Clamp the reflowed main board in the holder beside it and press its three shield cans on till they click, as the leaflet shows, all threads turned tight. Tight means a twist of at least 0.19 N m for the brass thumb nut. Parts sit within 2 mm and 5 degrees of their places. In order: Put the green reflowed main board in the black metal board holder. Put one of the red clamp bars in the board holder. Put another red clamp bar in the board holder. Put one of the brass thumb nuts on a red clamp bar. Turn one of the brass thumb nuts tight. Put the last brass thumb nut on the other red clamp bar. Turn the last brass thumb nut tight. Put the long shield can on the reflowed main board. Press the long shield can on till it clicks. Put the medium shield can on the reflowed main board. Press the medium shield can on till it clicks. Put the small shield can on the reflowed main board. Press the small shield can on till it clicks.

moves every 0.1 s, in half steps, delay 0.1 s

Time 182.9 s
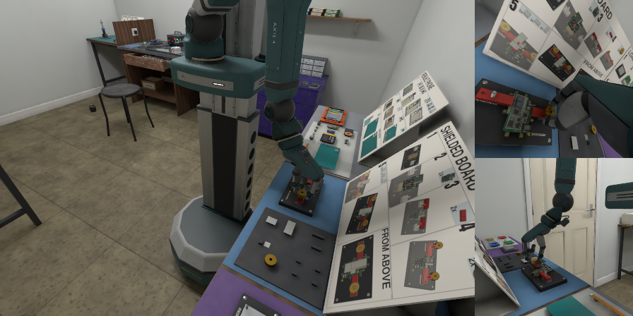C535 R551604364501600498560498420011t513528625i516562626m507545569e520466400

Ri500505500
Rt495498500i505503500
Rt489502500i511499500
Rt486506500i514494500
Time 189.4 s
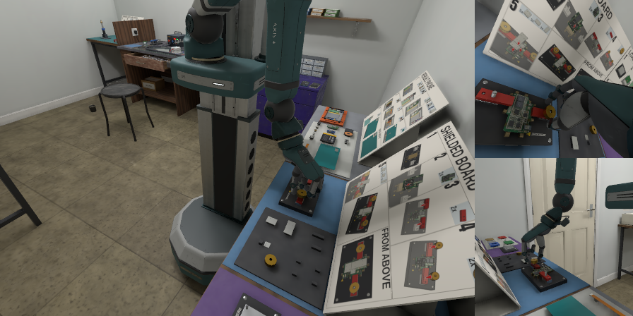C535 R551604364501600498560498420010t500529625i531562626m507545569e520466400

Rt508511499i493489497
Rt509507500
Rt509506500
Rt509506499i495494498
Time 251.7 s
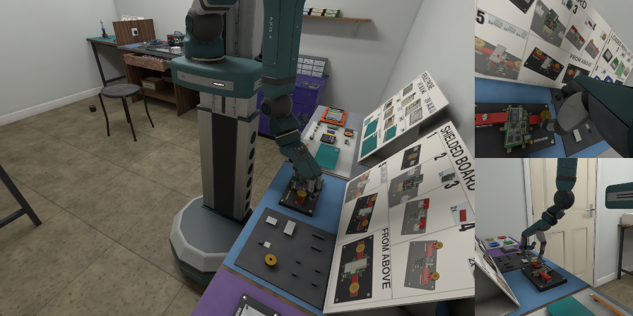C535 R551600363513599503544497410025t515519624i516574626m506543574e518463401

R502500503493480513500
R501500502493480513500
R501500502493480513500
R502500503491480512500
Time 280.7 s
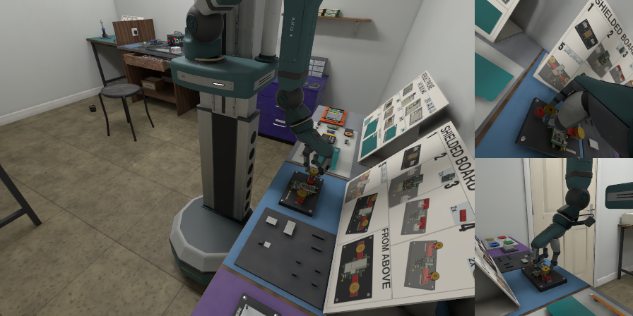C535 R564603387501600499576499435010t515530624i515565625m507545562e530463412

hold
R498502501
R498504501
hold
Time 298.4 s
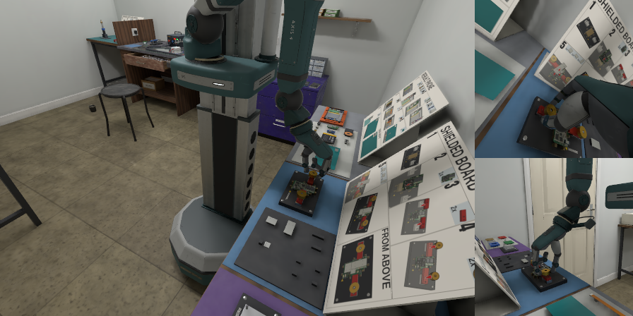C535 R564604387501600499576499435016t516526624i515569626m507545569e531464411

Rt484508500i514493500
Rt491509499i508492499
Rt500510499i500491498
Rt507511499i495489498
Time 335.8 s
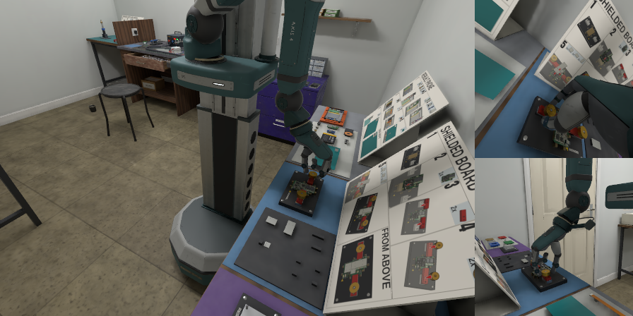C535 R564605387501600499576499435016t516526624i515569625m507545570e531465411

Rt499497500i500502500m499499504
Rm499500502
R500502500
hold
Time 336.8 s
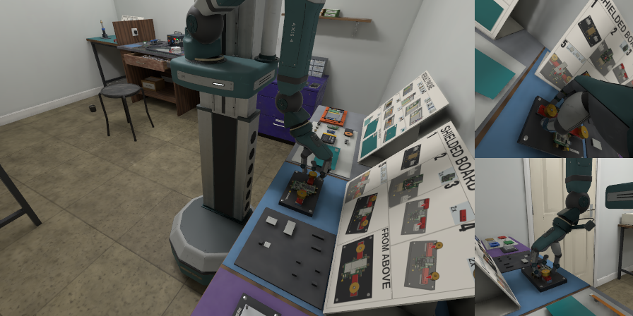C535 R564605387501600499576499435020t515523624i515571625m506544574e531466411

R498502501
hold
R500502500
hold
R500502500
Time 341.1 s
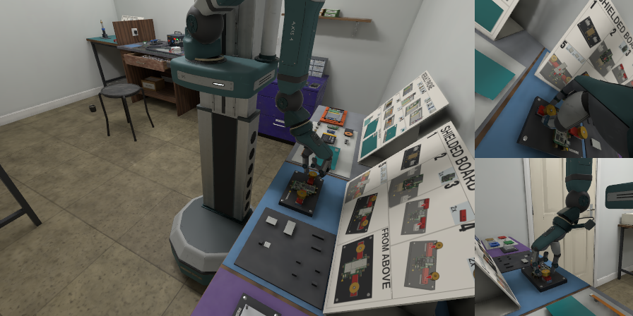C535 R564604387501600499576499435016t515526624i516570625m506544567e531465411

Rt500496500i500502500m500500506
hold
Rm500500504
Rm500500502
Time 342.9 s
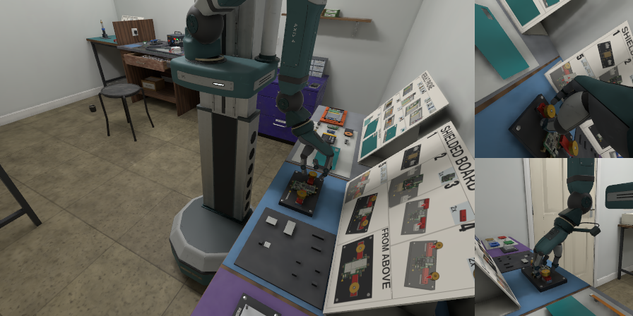C535 R565605386492597477593499463021t515522624i516572625m506544574e533466412

R501502502494492502500
R501500502496494501500
R498500501
hold
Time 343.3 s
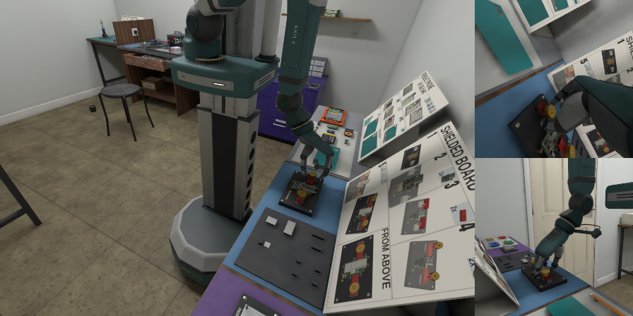C535 R565605386492596473595499469021t515522624i516572625m506544574e533467412

hold
hold
Rt500505500i500496500
hold
hold
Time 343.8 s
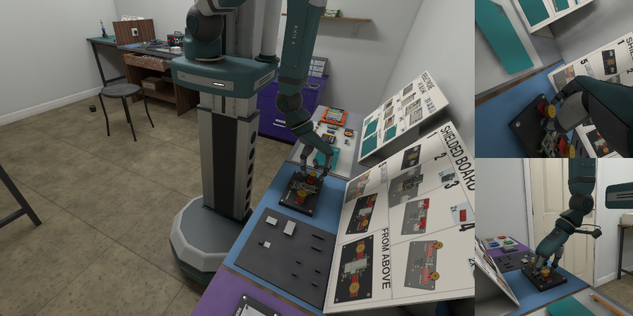C535 R565605386492596473595499469018t515524624i516570625m506544574e533467412

Rt500504500i500496500
Rt500504500
Ri500496500
Rt500499500i500496500
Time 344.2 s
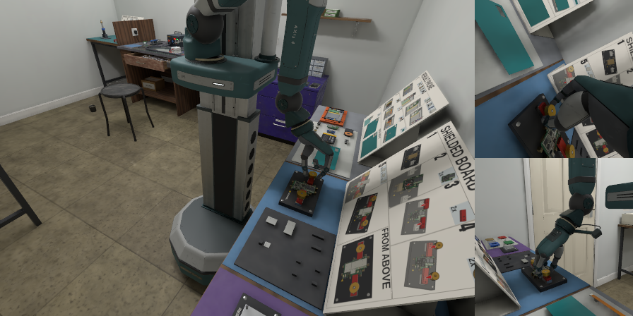C535 R565605386492596473595499469012t515528625i516566625m506544574e533467412

Rt500498500i500496500
Rt500502500i499500500
Rt501515496i501489496m500500499
Rt502527491i503477491m500500497
Rt503533486i505470486
Rm500500497
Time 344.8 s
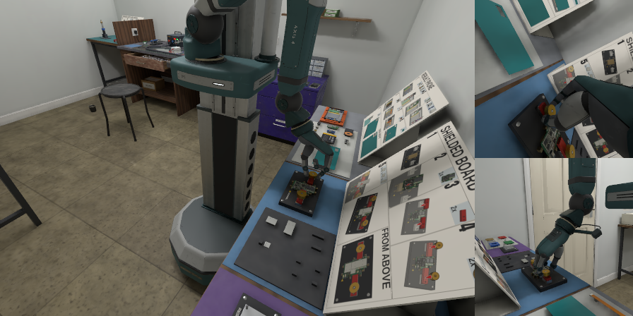C535 R565606386492596473595499469009t516530624i515563625m506544572e533467412

R502498499502504499500t503532487i506470486m500500497
R502498499506506498500m500500497
R502500499506508498500m500500497
R502500499506506498500
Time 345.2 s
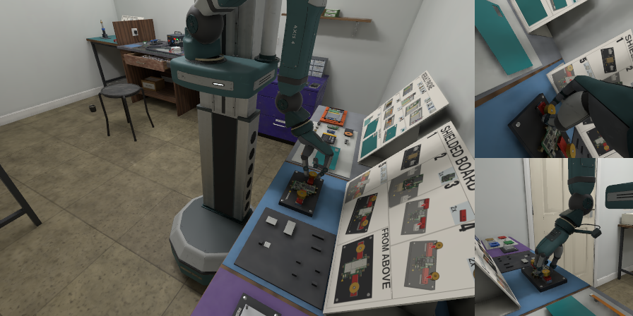C535 R565605386492597475594499466008t516530624i515562625m506544568e533466412

R500498497504506499500m500500497
R500498497503506498500
R500498497505508496500m500500497
R500498497505508496500
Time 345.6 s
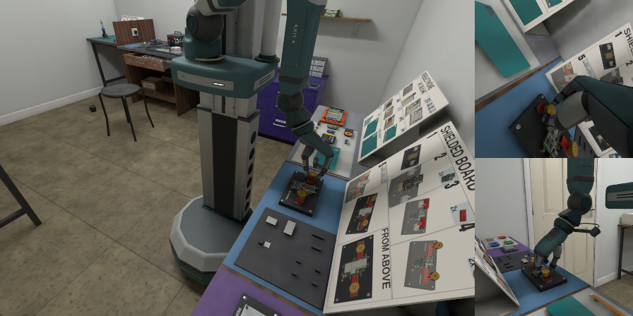C535 R565605386492597478592499462008t515529624i515562625m506544566e533466412

R500498497506508498500
R499500496504506499500m500501498
R499500496503506498500
R499498496505508496500
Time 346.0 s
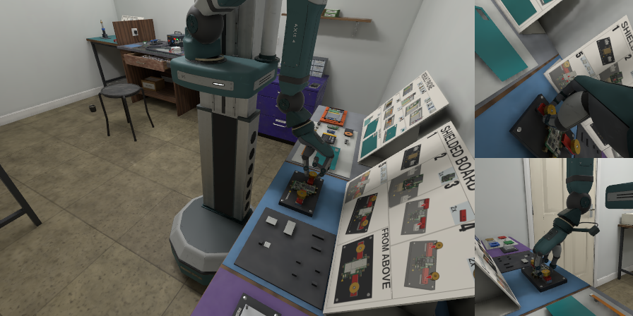C535 R565606386493598483590499457008t514530624i515562625m506544563e532466412

R499498496505508496500
R499500496505508496500
R499500496505508496500
R499498496503508498500
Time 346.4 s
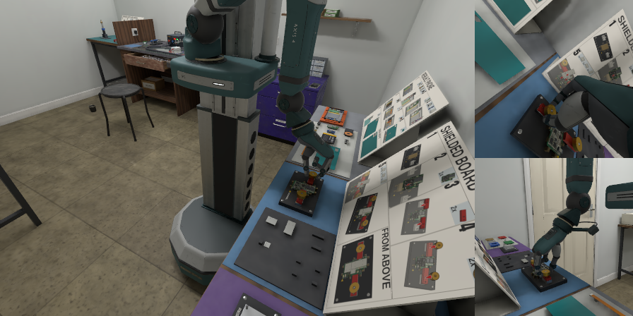C535 R565606386494599487587499451009t513530624i515562625m506545562e532466411

R499498496503506498500
R499500496503508498500
R499498496505508496500t507533486i505472487
R496498495505508496500
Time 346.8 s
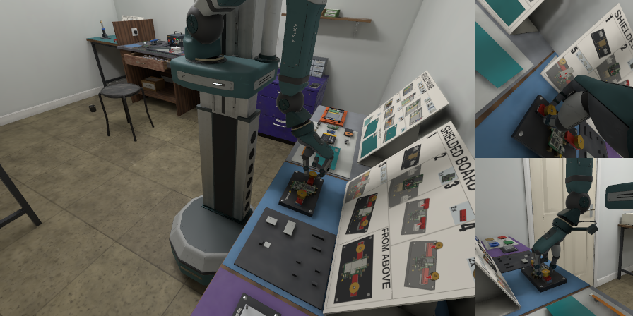C535 R565606386495599490585498447009t512530624i516562625m506545562e532466411

R496500495503508498500
R499500496504508499500
R499500496506508498500
R498500497505508496500
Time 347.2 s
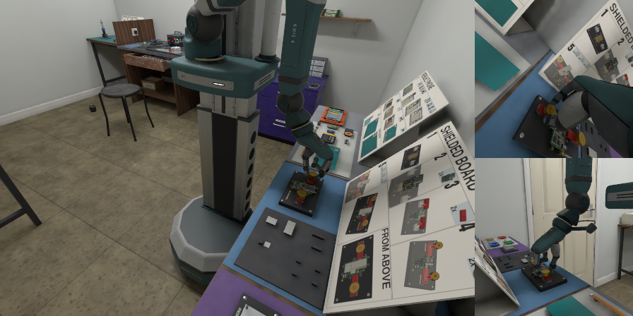C535 R565606386497600493582499443009t512530624i518562625m506545562e532466411

R498500497503506498500t509533486
R499500496503506498500
R499498496505508496500
R498500497505508496500
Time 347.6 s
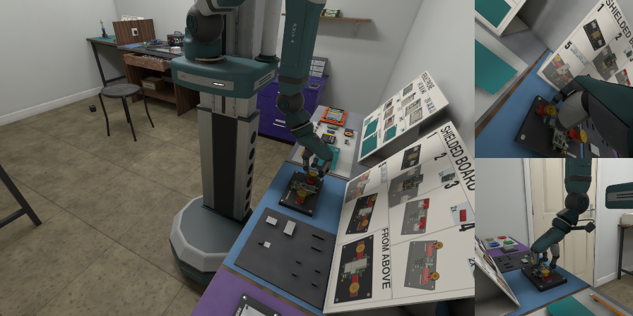C535 R565606386498600496580499439008t512530624i518562625m506545562e531466411

R498500497503508498500
R498500497503508498500t511533486i503472487
R498500497505508496500
R498500497503508498500
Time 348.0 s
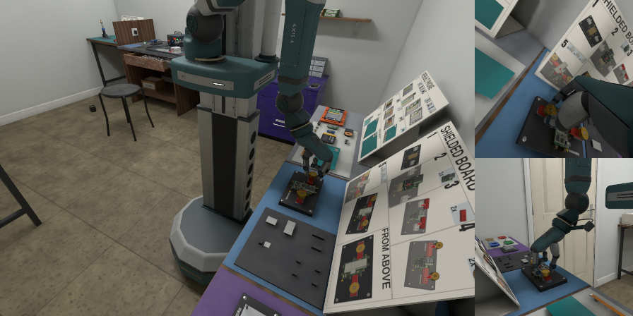C535 R565606386501600499576499435008t512530624i517562625m506545562e531466410

hold
R498500497502504499500t513533486i505473488
hold
R496498495502504499500
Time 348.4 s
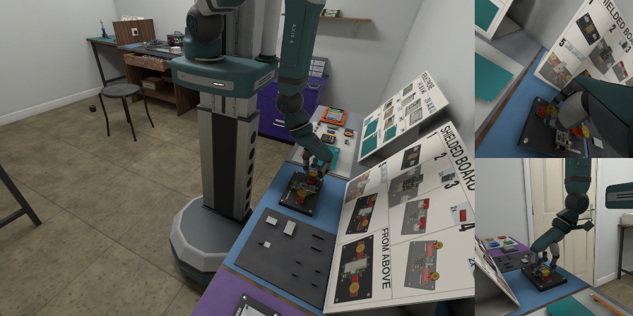C535 R565606386502600501574499433009t512530624i515562625m506545562e531466410

hold
R496500495502504499500
R498500497500504497500
R498498497500504497500
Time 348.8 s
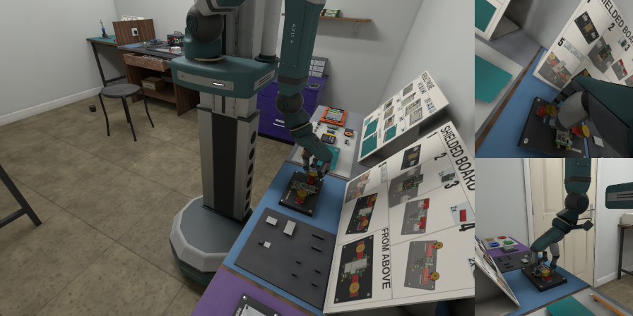C535 R565606386503600501573499431009t512530624i515562625m506545562e531466410

R498500497502504499500t513534485i505473488
R498500497502504499500
R498498497502504499500
R498500497502504499500
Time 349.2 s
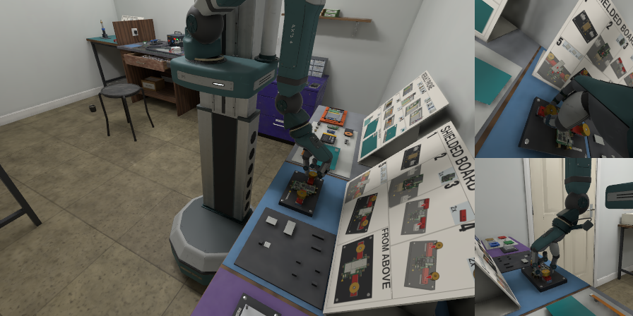C535 R565605386504600502572498430009t513530624i517562625m506545562e531466410

R498500497502504499500
hold
R498500497502504499500
Rt514534485
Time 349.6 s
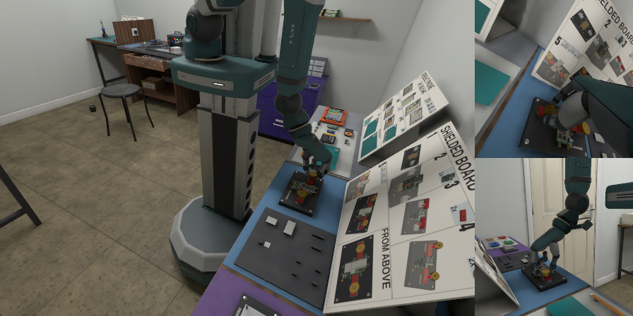C535 R564605386505600503570498429009t513530624i517562625m506545562e531466410

R499498498502504499500
R499498498502504499500
R498500497503506498500
R498500497502508496500
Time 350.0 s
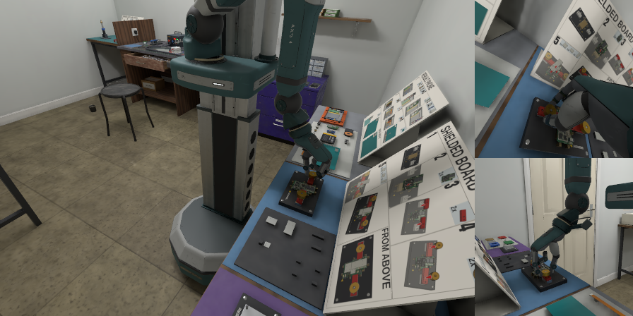C535 R564605386506600504569499427009t513530624i518562625m506545562e531466410

R498500497502506496500
R498500497502504499500t515534484
R498500497502504499500
R500500500500500500500
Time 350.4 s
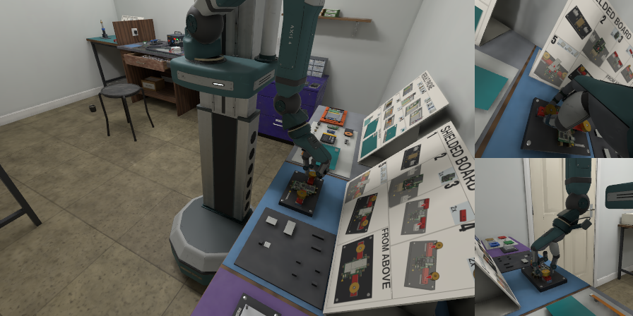C535 R564606386508600505567498425009t513530624i518562625m506545562e531466409

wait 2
Rt516533484
hold
R500500500500500500500
hold
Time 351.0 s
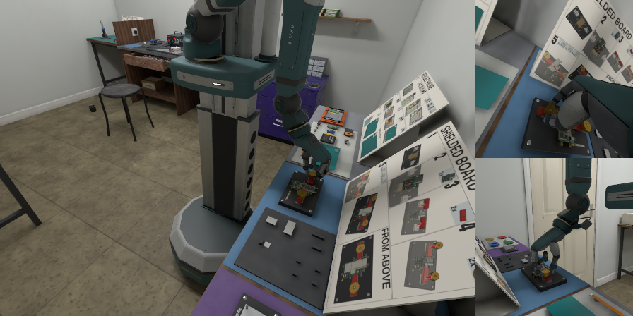C535 R564606386507600505567498426008t514530624i518562625m506545562e531466409

hold
hold
Rt510521493i501482494
Rt496503499i500497499
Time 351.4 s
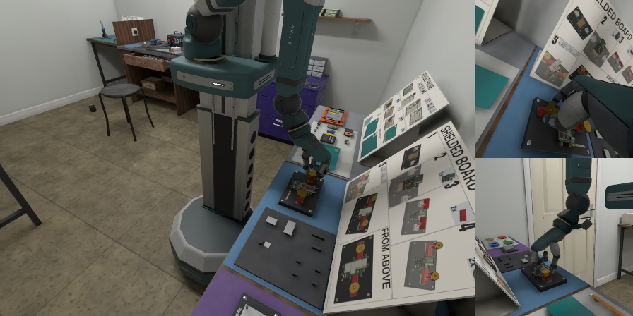C535 R565605386507600504567498426008t520531624i517562625m506545562e531466410

Rt487486504i501505501
Rt490479506i501508501
Rt489473505i500511501m500499502
Rt487470505i499508500m500499506
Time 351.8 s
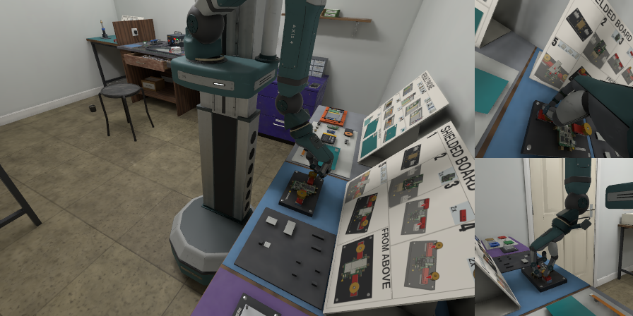C535 R566605386508600504567498426000t529543619i518565625m506545562e531466410

Rt484467505i498505500m500499509
Rt481471503i498502500m500500508
Rt493496500m500500506
Rt500508500i499501500
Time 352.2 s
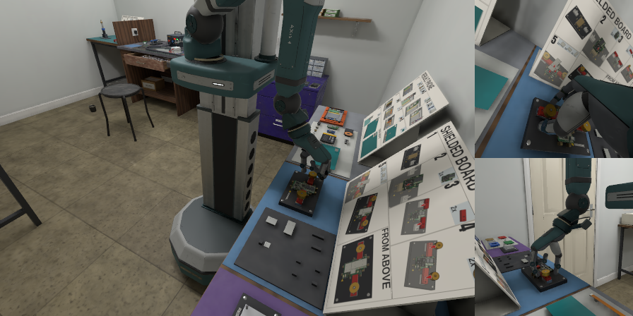C535 R564605386508600505567498426030t514512624i516571625m506543571e531466409

Rt503511500
Rm500500501
Rt502503500
Rt501502500
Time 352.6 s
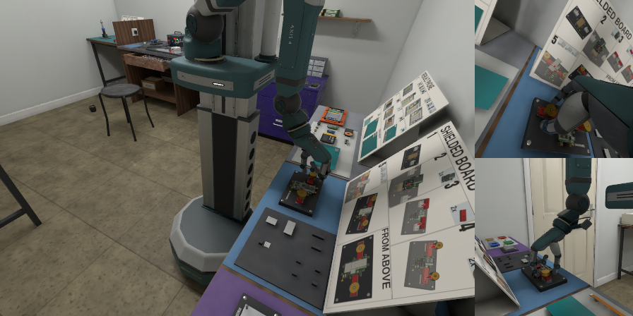C535 R564606386507600505567498426023t514519624i515572625m506543574e531466409

hold
R500498500
R500490500e500490500
R500476500e500476500
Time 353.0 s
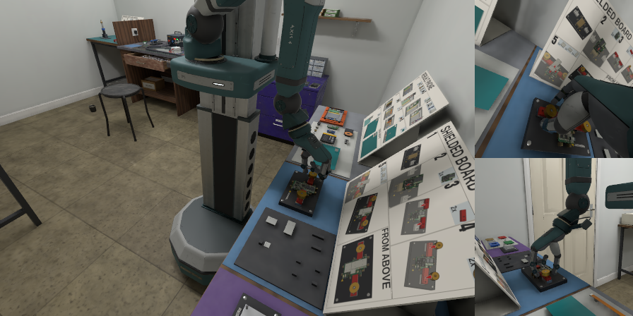C535 R565605386507600505567498426022t515521624i515572625m507543574e531466410

R500462500e500462500
R498452501e498454501
R498446501e495448504
R500448500e495450504
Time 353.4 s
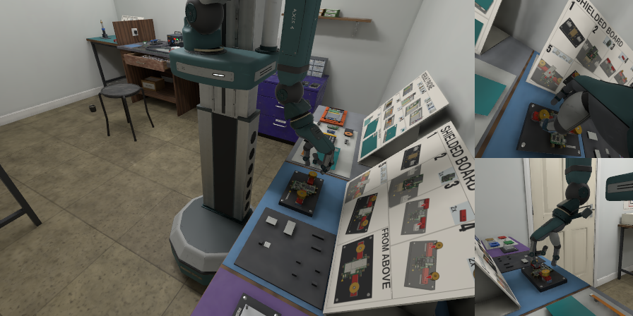C535 R565595386507600505567498426022t515521624i515572625m507543574e530456410

R500458500e500458500
R500458500e500458500
R500458500e500458500
R500458500e500458500
